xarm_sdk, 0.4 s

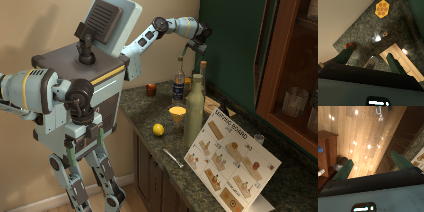R 366 -338 1241, 0 0 -100, 0 100 0, 110. L 119 811 1110, -34 -6 -94, 92 19 -34, 97. Base. Camera 979 -876 1891, -46 72 -52, 83 55 2
right.set_servo_cartesian([365.8, -338.0, 1241.4, 179.9, 0.1, -180.0])
right.set_gripper_position(850)
left.set_servo_cartesian([118.9, 811.2, 1109.8, -159.9, -0.2, 101.4])
left.set_gripper_position(750)
base.move(0.0, 0.0, 0.0)

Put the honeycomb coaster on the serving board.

right.set_servo_cartesian([366.1, -338.0, 1241.3, 180.0, 0.1, -180.0])
left.set_servo_cartesian([90.6, 858.1, 1033.7, -167.8, -16.0, 103.6])
base.move(0.1, -0.1, 0.0)
